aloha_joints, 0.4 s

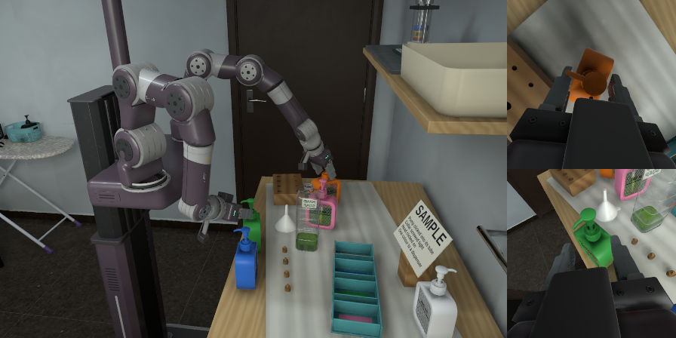R joints 23 8 78 105 -85 -61 -12, 291 -76 167, 33 80 -50, 92 -38 0, 56. L joints 1 24 60 60 -59 25 99, 548 281 147, 34 37 -87, 74 -67 0, 56. Torso joints 843. Base. Camera 518 -1069 742, -16 90 -40, 99 17 -3
[0.021, 0.420, 1.052, 1.052, -1.031, 0.440, 1.726, 0.60, 0.403, 0.138, 1.354, 1.831, -1.476, -1.057, -0.209, 0.60, 0.843, 0.000, 0.000, 0.000]

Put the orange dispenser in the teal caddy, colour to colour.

[0.028, 0.446, 1.058, 1.024, -1.047, 0.433, 1.735, 0.60, 0.402, 0.139, 1.354, 1.830, -1.476, -1.057, -0.208, 0.60, 0.843, 0.000, 0.000, 0.000]
